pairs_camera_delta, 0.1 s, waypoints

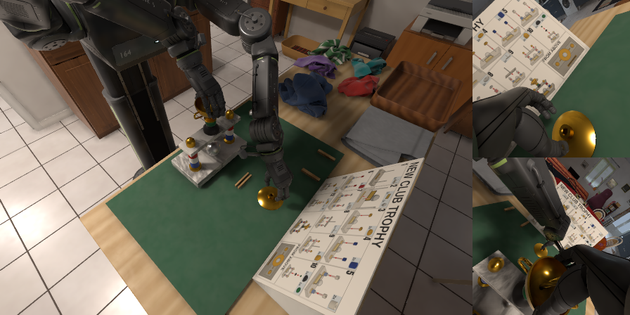R -75 -147 617, -10 58 81, 77 56 -31, 79, tips 13 -10 103, 18 85 105, 3 78 106, -11 76 103, -23 73 92. L 115 102 676, -3 61 79, -54 -68 50, 43, tips 12 -11 104, 20 -67 106, 5 -67 105, -8 -34 55, -18 -33 50. Base. Camera 657, 3 -61 -79

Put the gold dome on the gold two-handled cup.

R: position x=+0 y=+0 z=+0 rotation rx=-0.2 ry=+0.4 rz=+0.0 grip=+1 thumb thumb_x=+0 thumb_y=-1 thumb_z=+0 index index_x=+0 index_y=+1 index_z=+0 middle middle_x=+0 middle_y=+1 middle_z=+0 ring ring_x=+0 ring_y=+1 ring_z=+0 little little_x=-1 little_y=+1 little_z=-1 | L: position x=-1 y=+12 z=+17 rotation rx=-0.2 ry=-0.2 rz=+0.7 grip=-9 thumb thumb_x=+0 thumb_y=-5 thumb_z=+0 index index_x=+0 index_y=+6 index_z=+0 middle middle_x=+0 middle_y=+5 middle_z=+0 little little_x=+0 little_y=+0 little_z=+0 | base forward=+0 left=+0 turn_left=+0.0
